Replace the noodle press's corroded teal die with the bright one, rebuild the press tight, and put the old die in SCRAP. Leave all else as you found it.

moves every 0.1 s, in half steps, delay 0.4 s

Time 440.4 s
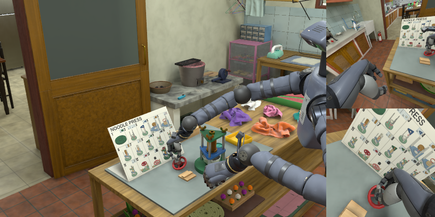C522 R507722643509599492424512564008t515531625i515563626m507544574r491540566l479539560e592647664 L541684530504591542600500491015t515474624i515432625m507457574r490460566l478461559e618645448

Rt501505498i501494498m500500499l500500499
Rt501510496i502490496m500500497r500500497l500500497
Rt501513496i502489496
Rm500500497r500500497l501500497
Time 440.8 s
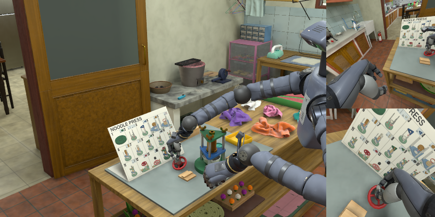C522 R507722643509599492424512564002t515534625i516558626m507544574r491540566l479539560e592647664 L541684530504591542600500491015t515474624i515432625m507457574r490460566l478461559e618645448

Rm500500497r500500497l501501498
Rm500500497l501501498
R503496503i501489496m500500497r499500497l500500498
R508492506
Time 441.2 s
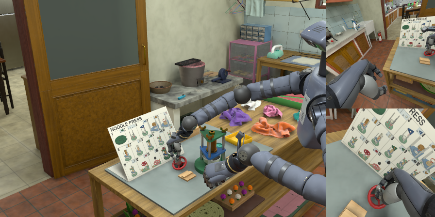C522 R507722643509599492424512564001t515535624i516557626m507544571r491540563l479539557e592647664 L541684530504591542600500491015t515474624i515432625m507457574r490460566l478461559e618645448

R509490508i502489496m500500497r500501497l500500498
R508488506
R507486505m500500497r500501498l500501498
R504484504
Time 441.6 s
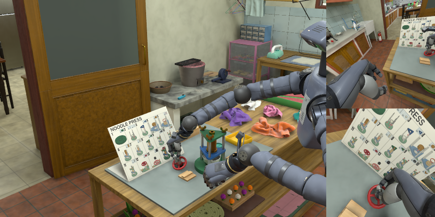C522 R508722644509599493424512564001t515535624i516557625m507544568r490540560l479540554e592647664 L541684530504591542600500491015t515474624i515432625m507457574r490460566l478461559e618645448

R503480503
R503478500m500501498r500501499l500501499
R501478501
R501482501
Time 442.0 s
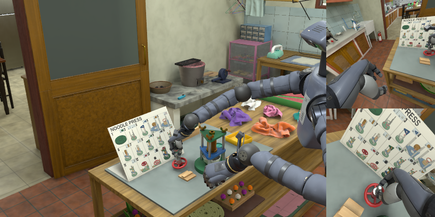C522 R509720645509599492424512564001t515535624i516557626m507544565r490541557l479540552e594646668 L541684530504591542600500491015t515474624i515432625m507457574r490460566l478461559e618645448

R500488500t502512497r499502499
Re497492500
hold
hold
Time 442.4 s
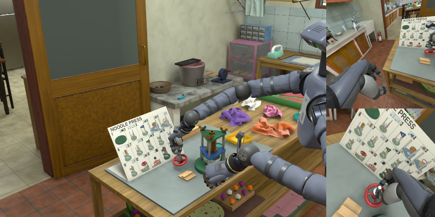C522 R509715645509599492424512564001t515535624i516557626m507545563r490541556l478541551e594644670 L541684530504591542600500491015t515474624i515432625m507457574r490460566l478461559e618645448

R500484500
R499466501
R495448512
R493438525499502501500
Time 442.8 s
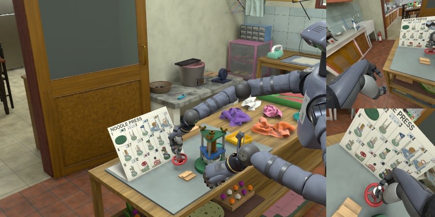C522 R509715645509599492424512564001t515535625i516557626m507545562r490543556l478542551e594643670 L541684530504591542600500491015t515474624i515432625m507457574r490460566l478461559e618645448

R500436545
R515444565500502503500e525466553
R527454575500502503500e536468562
R533464580500502503500
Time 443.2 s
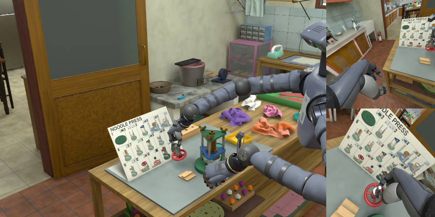C522 R509707647509599492424512564001t515535625i516557626m507545562r490543556l478542551e594640672 L541684530504591542600500491015t515474624i515432625m507457574r490460566l478461559e618645448

R541474579498502504500
R542480578498502504500
R545484578500502503500
R548488578500504503500e559486552
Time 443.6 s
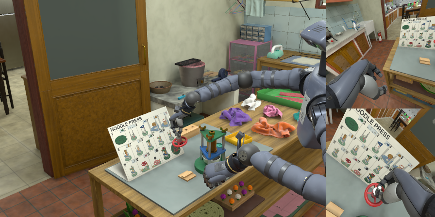C522 R512695662506599492425510566001t515535625i516557626m507545562r490543556l478542551e599633682 L541684530504591542600500491015t515474624i515432625m507457574r490460566l478461559e618645448

R549492577498504504500
R549494577498502504500
R551498575501502504500
R554502575501504504500
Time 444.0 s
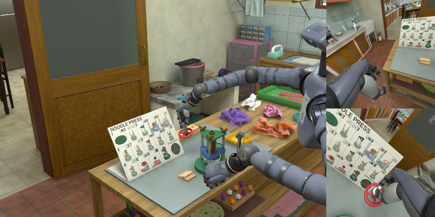C522 R521692679503600491426508567001t515535625i516557626m507545562r490543556l478542551e611632696 L541684530504591542600500491015t515474624i515432625m507457574r490460566l478461559e618645448

R555504574
R554506573498502504500e564492526
R555510571498502504500
R557512570498502504500
